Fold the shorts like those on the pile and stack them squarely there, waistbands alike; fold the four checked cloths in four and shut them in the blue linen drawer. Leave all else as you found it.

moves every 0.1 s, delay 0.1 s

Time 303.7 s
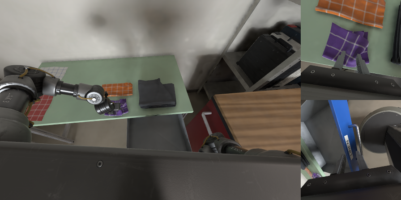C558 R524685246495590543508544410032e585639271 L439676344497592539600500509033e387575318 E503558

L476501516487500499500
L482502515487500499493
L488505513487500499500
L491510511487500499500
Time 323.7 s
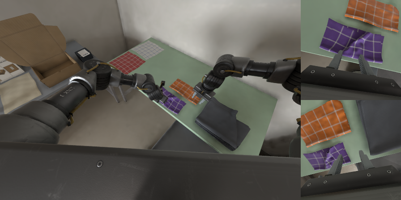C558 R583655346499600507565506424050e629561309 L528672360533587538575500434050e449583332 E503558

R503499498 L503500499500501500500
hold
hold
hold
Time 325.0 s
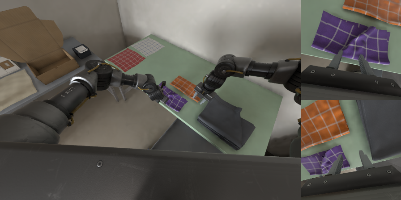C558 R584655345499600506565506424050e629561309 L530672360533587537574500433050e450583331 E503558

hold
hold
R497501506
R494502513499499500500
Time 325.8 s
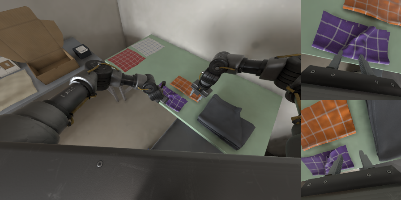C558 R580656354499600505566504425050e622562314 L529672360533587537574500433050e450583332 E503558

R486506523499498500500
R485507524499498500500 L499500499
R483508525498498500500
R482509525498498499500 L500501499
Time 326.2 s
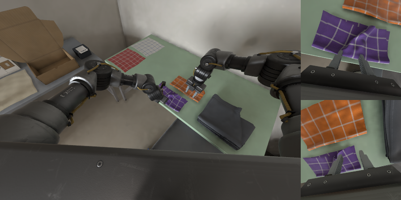C558 R574659363499600502568502427050e611564320 L529672359534587537574500432050e449583332 E503558

R480510524 L500501499499501500500
R479511523499498500500
R479511521499498500500 L500500499
R479511521499498500500 L500501499
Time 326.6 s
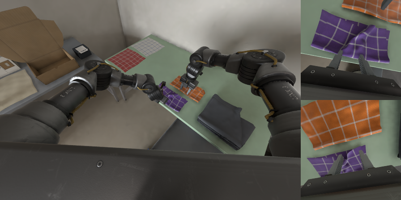C558 R567663371500600500570500428050e599566325 L529673359534587536573500432050e450583332 E503558

R477512520500498499500 L501501499
R476514519500498499500 L501502499
R478515516500498500500 L501502498
R482515514501498500500 L501503499
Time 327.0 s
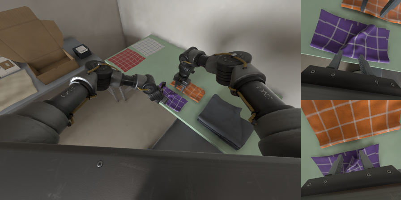C558 R558668379500600499572499430050e580571328 L530673359534587536573500432050e450583331 E503558

R487516509 L501503500
R491517506e465519494 L502505500
R495518503e471520492 L502506501
R496516502e477519491 L503507503
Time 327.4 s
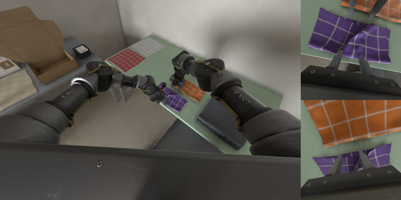C558 R554674382500600500573500431050e563578327 L530675359534587536573500432050e451584331 E503558

R498511500e486513494
L502502501
hold
R500500500
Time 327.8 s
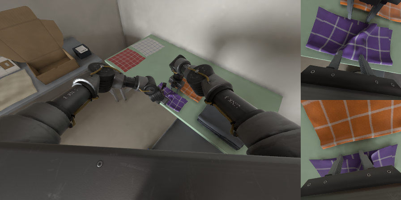C558 R553678383500600500573500431050e557583324 L531676360534587536573500432050e452585330 E503558

hold
L499500500
hold
hold
R499499500 L499500499
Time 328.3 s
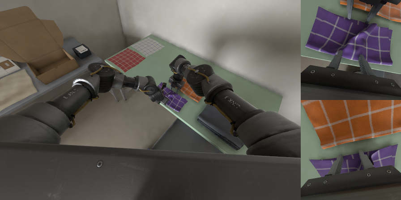C558 R553678383500600500573500431050e557583324 L531676360534587536573500432050e452585330 E503558

hold
hold
L500500500
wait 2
R500501500
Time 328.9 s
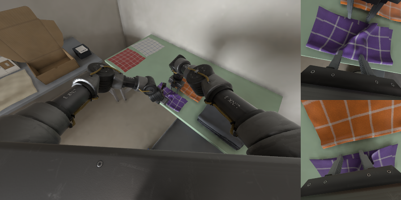C558 R553678383500600500573500431050e557583324 L531677359534587536573500432050e452585331 E503558

R500502499 L501501500
R500503499 L502502501
R500504499 L502503501
R500504500
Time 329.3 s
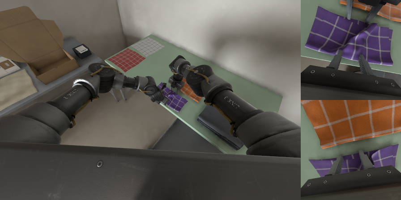C558 R553678383500600500573500431050e557584324 L531677360534587536573500432050e452586330 E503558

R500504500 L501502501
R500503500 L501502501
R500504499 L501503501
L501503501
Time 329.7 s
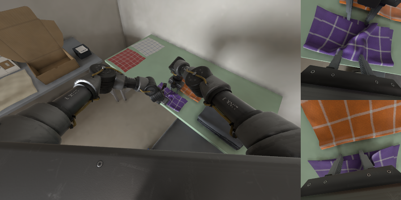C558 R553679383500600500573500431050e557585324 L532678360534587536573500432050e453587330 E503558

L502503501
L502503502
R500503499
hold
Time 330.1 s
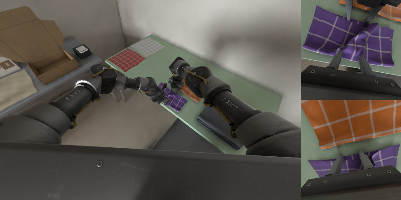C558 R553679383500600500573500431050e556585324 L532678361534587536573500432050e454587330 E503558

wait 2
R500503500500500500495 L500503500500500500495
R500504500
hold
L500503501
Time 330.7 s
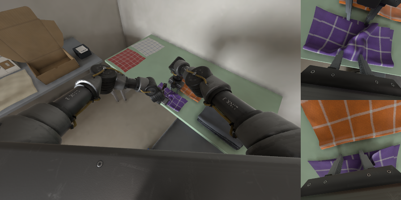C558 R553679383500600500573500431050e557585324 L532678361534587537573500432045e454587330 E503558

hold
hold
R500504499499500500494 L500504501500500500495
hold
hold
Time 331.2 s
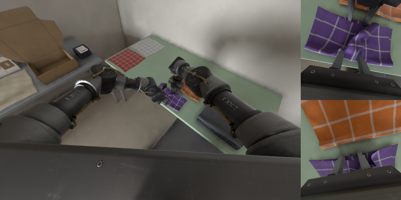C558 R553679383500600500573500431040e556585324 L532678361534586537573500432040e454587330 E503558

L500503501499500500500
R500504499500500500495 L500503501499500500494
L500504501
hold
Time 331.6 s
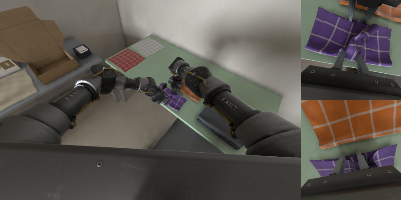C558 R553679383500600500573500431035e556585324 L532678361534586537573500432034e453587330 E503558

hold
R501504500500500500495 L500503500500500500495
hold
L500504501
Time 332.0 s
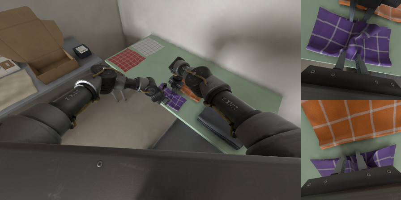C558 R553679383500600500573500431030e557585324 L532678361535586537573500432029e453587330 E503558

hold
R500504499499500500495 L500504500499500501495
hold
R500504500
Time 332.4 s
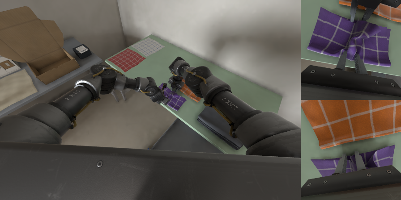C558 R553679383500600500573500431025e556585324 L532678361534586537573500432025e454587330 E503558

hold
R500504500500500500495 L500504500499500500495
hold
hold
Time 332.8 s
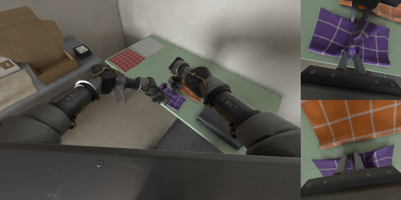C558 R553679383500600500573500431020e556585324 L532678361534587537573500432020e454587330 E503558

hold
R501504499500500500495 L500504501500500500494
hold
hold
hold
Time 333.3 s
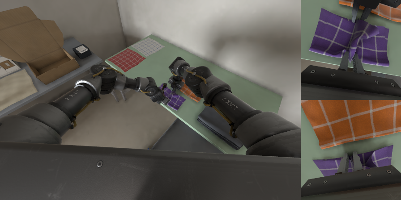C558 R553679383500600500573500431015e557585324 L532678361534586537573500432015e454587330 E503558

R501505499500500500493 L500504500499500501493
R501505499500500500493 L500504500499500501492
R500504500499500500495 L500504500
hold
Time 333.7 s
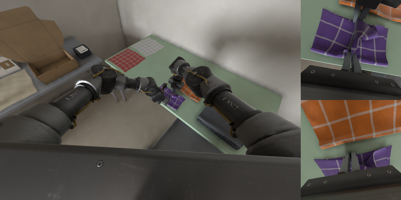C558 R553679383500600501573501431006e557585324 L532678361534587537573500432005e454587330 E503558

R500504500
hold
hold
hold
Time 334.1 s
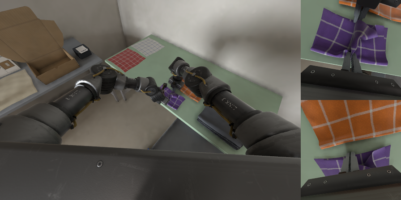C558 R553679383500600500573500431003e556585324 L532678361534587537573500432005e454587330 E503558

R501505500
hold
R501504500 L500505501
hold
L500504500
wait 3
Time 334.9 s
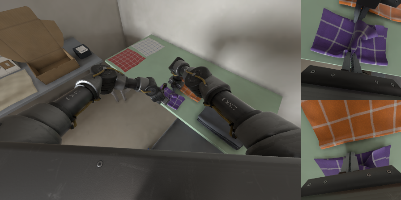C558 R553679383500600500573500431003e556585324 L532678361534587537573500432005e454587330 E503558

hold
hold
hold
hold
L500505501
hold
L499504500
R501505500
L500504501
hold
R501504500
L500505501
hold
L500504500
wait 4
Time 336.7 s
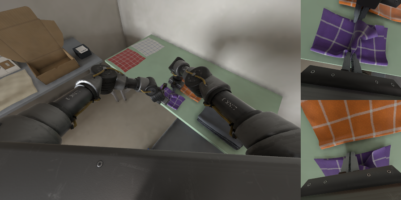C558 R553679383500600500573500431003e556585324 L532678361534587537573500432005e454587330 E503558

hold
hold
L500505501
hold
L499504500
R501505500
hold
L500505501
R501504500
hold
L500504500
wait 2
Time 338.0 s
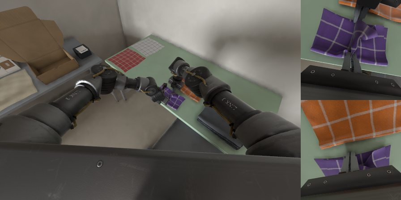C558 R553679383500600500573500431003e556585324 L532678361534587537573500432005e454587330 E503558

hold
hold
hold
L500505501
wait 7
R501502500e504497502 L500502500
R500499500e508492504 L500499500
R501496500e510490505 L500496501500500500500
R501492500e509490504 L500492501500500500495
